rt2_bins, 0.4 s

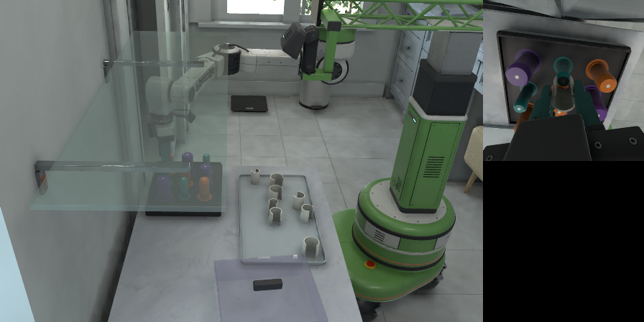R 889 311 148, 0 0 -100, 31 -95 0, 29. Base. Camera 678 1599 929, -2 -85 -53, -100 1 3

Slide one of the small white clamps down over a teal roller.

0 128 128 89 128 128 128 255 128 128 128
